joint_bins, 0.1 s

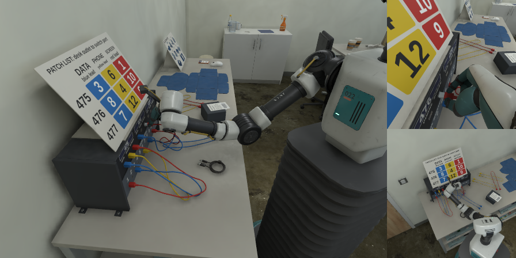R joints 44 7 71 -41 -98 114, 590 -424 180, 50 -23 -83, -47 -88 -3, 2, tips 14 35 124, 18 57 125, 7 45 63, -10 43 56, -22 42 51. Torso joints 376. Base. Camera 686 339 683, -29 -76 -58, -94 35 0

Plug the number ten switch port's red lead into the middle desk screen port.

128 128 129 128 128 128 0 128 128 128 128 128 128 128 128 128 128 128 128 128 128 128 128 128 128 128
